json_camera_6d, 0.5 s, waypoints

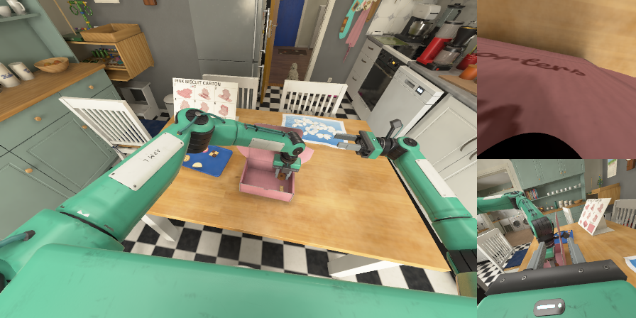R 391 -72 614, -97 -17 16, 24 -69 68, 45. L 207 80 760, 0 66 75, 97 17 -15, 38. Base. Head 6 49. Camera 682, 0 -66 -75
{"right": {"position": [0.391, -0.072, 0.614], "rotation": [0.009, -0.703, -0.711, 0.238, -0.689, 0.684], "gripper": 0.045}, "left": {"position": [0.207, 0.080, 0.760], "rotation": [0.225, -0.732, 0.643, 0.974, 0.169, -0.148], "gripper": 0.038}, "base": [0.000, 0.000, 0.000], "head": [0.108, 0.849]}

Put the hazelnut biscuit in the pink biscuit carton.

{"right": {"position": [0.392, -0.071, 0.614], "rotation": [0.008, -0.703, -0.711, 0.237, -0.690, 0.684], "gripper": 0.045}, "left": {"position": [0.207, 0.106, 0.790], "rotation": [0.224, -0.737, 0.637, 0.974, 0.171, -0.146], "gripper": 0.053}, "base": [0.000, 0.000, 0.000], "head": [0.106, 0.847]}
